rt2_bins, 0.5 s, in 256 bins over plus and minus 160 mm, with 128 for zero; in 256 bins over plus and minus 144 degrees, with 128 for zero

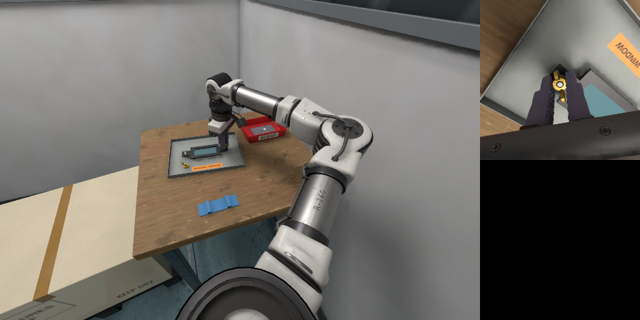R 780 103 35, 0 0 -100, -93 36 0, 15. Base. Head 4 45. Camera 251 6 487, 70 5 -71, 7 -100 0

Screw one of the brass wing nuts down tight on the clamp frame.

0 128 128 128 128 128 73 254 128 128 128 128 128
